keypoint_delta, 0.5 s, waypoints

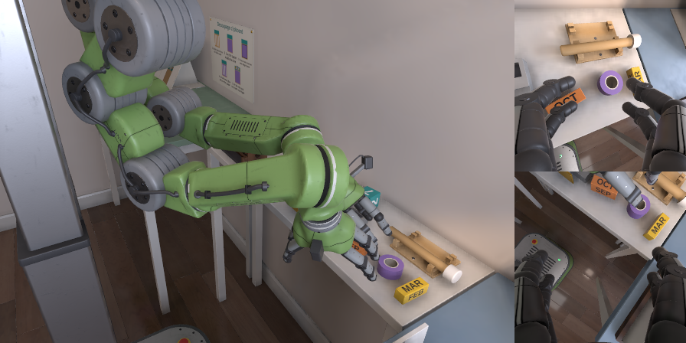R 132 459 507, 24 89 40, 92 -8 -38, 126, tips 18 -74 147, 18 74 147, -18 74 147, -18 -74 147. L 242 497 637, 62 78 -9, 19 -26 -95, 63, tips 18 40 146, 18 -39 146, -18 -39 146, -18 39 146. Base. Camera 586, 0 49 87, 100 -1 0

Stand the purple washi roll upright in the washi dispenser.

R500500500500500500500500500 L523517474478501470555458482i500499500m500499500r500501500 B500500500
